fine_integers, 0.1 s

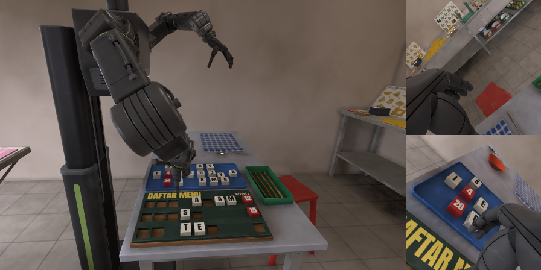R 235 -117 61, -1 0 -100, 2 100 0, 51, tips 12 7 105, 20 71 106, 5 71 105, -9 34 54, -18 33 48. L 429 202 470, 0 0 -100, -100 0 0, 81, tips 13 10 103, 18 -89 104, 3 -90 105, -11 -90 102, -24 -88 86. Base. Camera 241 -796 482, 11 94 -32, 99 -11 3
23504,-11673,6127,-289,-31336,30,5144,1216,703,10461,2006,7095,10562,542,7118,10507,-852,3445,5406,-1825,3322,4789,42898,20182,47022,22217,-22193,-33,8060,1264,1036,10330,1775,-8905,10425,332,-8955,10524,-1055,-9010,10210,-2367,-8788,8574,0,0,0

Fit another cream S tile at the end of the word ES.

22279,-4644,6091,-566,-31427,-5,5156,1223,714,10463,2004,7115,10562,541,7124,10503,-855,3446,5445,-1793,3324,4814,42892,20188,47026,22218,-22197,-16,8060,1264,1036,10330,1774,-8905,10425,332,-8955,10524,-1055,-9010,10210,-2367,-8788,8574,1,4,1
